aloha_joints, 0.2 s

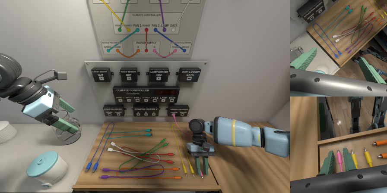R joints 99 43 -106 89 112 -96 -137, 364 -269 31, -69 0 -72, -1 100 1, 24. L joints 99 65 -50 121 100 -96 3, 429 269 317, 21 -30 -93, -81 -58 0, 110. Torso joints 446. Base. Head 0 34. Camera 180 0 579, 83 0 -55, 0 -100 0
[1.731, 1.128, -0.870, 2.120, 1.743, -1.673, 0.048, 1.00, 1.721, 0.755, -1.843, 1.549, 1.949, -1.681, -2.394, 0.22, 0.446, 0.000, 0.000, 0.000, 0.002, 0.587]

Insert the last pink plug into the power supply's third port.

[1.731, 1.129, -0.870, 2.119, 1.743, -1.672, 0.047, 1.00, 1.694, 0.723, -1.846, 1.489, 1.944, -1.686, -2.418, 0.22, 0.446, 0.000, 0.000, 0.000, 0.002, 0.586]
